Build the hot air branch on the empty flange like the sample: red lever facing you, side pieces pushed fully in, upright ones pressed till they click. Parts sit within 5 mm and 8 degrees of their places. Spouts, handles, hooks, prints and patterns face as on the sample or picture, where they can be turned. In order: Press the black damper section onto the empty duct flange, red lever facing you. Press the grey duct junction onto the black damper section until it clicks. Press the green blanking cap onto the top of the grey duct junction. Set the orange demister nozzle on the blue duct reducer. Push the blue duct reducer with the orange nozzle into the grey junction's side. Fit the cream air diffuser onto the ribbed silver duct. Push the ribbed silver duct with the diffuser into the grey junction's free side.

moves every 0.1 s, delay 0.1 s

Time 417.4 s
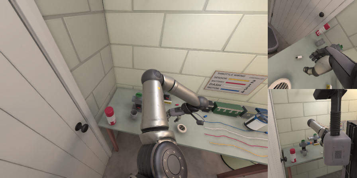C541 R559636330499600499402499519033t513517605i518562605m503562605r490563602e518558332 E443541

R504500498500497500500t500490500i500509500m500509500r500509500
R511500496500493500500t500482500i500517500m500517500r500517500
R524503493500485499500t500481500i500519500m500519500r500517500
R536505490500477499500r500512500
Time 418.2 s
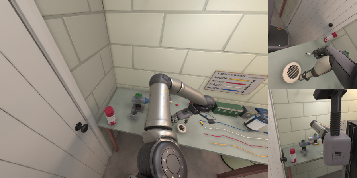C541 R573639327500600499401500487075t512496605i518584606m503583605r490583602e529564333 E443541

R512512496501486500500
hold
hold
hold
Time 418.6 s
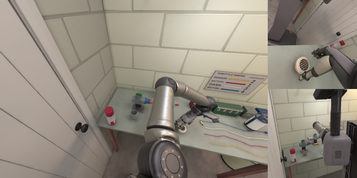C541 R579643325499600500406500467075t512495605i518584606m503584605r490584602e534568332 E443541

hold
hold
R498507499499500499500
R498515499
R499521499
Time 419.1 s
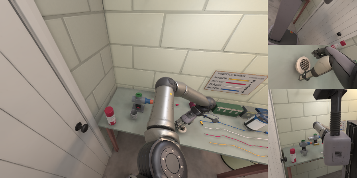C541 R579645325500600500406500467075t512495605i518584606m503584605r490584602e535568332 E443541

R499522499
R499516499
hold
hold
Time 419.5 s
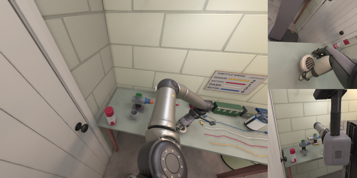C541 R579651325500600499406500467075t512495605i518584606m503584605r490584602e537570331 E443541

Rt500503500i500496500m500496500r500496500
Rt500511500i500489500m500488500r500488500
Ri500489500m500488500
Rt500509500i500490500m500488500r500489500
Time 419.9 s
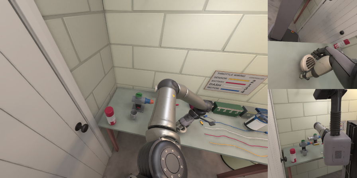C541 R579652325500600499406500467057t513504605i518574606m503574605r490574602e537570331 E443541

Rt500509500i500490500m500489500r500489500
Rt500504500i500499500m500499500r500496500
Rt501520498i500493499m500497499
Rt502534493i499485498m501493498
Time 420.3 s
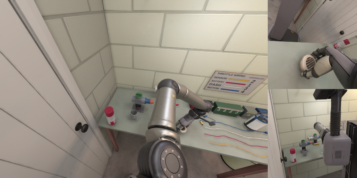C541 R579652325500600500406500467052t513506605i518571606m503571606r490567602e537570331 E443541

Rt503537491i499481497m501489497
Rt503537490i499477496m501485497r500499500
Ri499476496m500484497r500496500
Rt502536490
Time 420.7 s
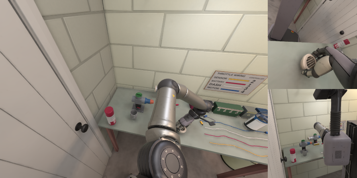C541 R579652325500600500406500467050t513509605i518572605m503572605r490567602e537570331 E443541

Rr500495499
hold
hold
R499491500
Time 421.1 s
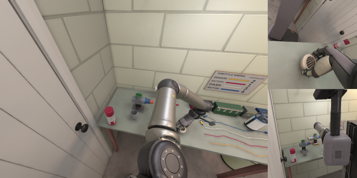C541 R579652325500600500406500467050t513508605i517571605m502571605r489565602e537570331 E443541

R498483500
R491475502500499500500
R481471505500498500500
R464468511499496501500e462480505
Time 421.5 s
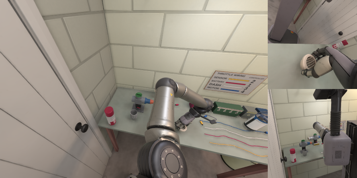C541 R576645326500600500406500466050t513508605i517571605m502571605r489565602e532568332 E443541

R449467516499495501500
R437468520499494502500
R432470521499494501500t501537490i500476496r501496500
R429475521499493501500
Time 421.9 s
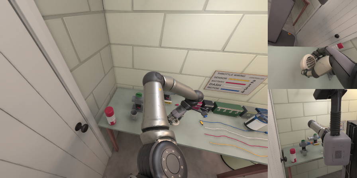C541 R561636331499600499408499461050t513508605i517571605m502571605r489565602e520561333 E443541

R427479521499493501500
R426484521499493501500
R426486521500493500500
R425490520501493500500
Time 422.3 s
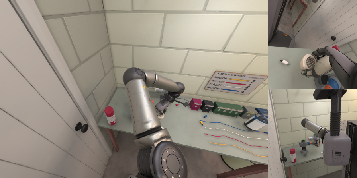C541 R535629339499600498412498453050t513508605i518571605m502571605r490565602e494553327 E443541

R425492520501494500500
R425495519501494500500
R429498518501495499500t500537489m502485497r500495499
R442503515501495499500
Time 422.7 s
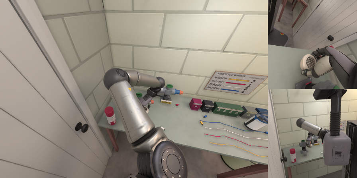C541 R514627345500600499415499447050t513508605i518571605m503571605r490565602e483551321 E443541

R457508510501496500500
R476511505
R489512502
R497509500
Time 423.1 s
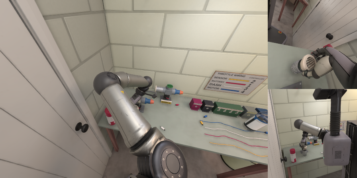C541 R500630348501600499417500444050t511507604i518570606m504571605r489565602e475552316 E443541

hold
Rt504538490i499478496
hold
hold
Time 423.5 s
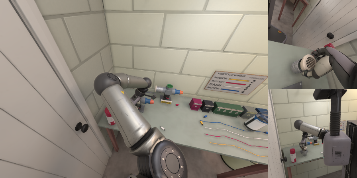C541 R500632348500600499417500444050t511507604i518570606m504571605r489564602e475552316 E443541

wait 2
R501499499
hold
R501499498
hold
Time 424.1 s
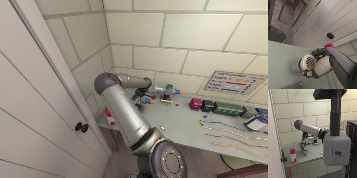C541 R500632348500600499417500444050t512507604i518570606m504571605r489564602e475553316 E443541

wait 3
R500500499501500500500
R500501499501500501500
R500503499t504539490m500486497
R500504499
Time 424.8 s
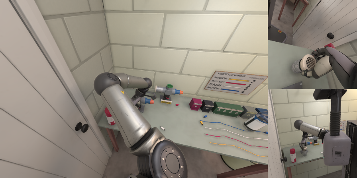C541 R500632348500600500417500444050t512507604i518570606m504571605r489564602e475552316 E443541

R500506499
R499506499
R499506499
R500506499
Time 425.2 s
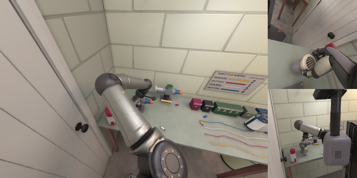C541 R500634348499600500417500444050t513507605i518570606m503570605r489564602e475554317 E443541

R500507499
R500507500
R500507500
R500507499
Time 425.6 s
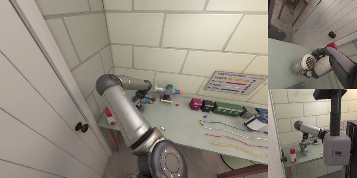C541 R500637348499600500417500444050t513507605i518570606m503570605r489564602e476555318 E443541

R500507499
R500507499
R500507499
R500507499
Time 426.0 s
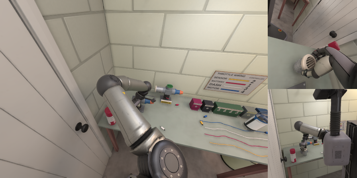C541 R500639348499600500417500444050t513507605i518570606m503570605r489564602e476556318 E443541

hold
hold
R500499500
hold
hold
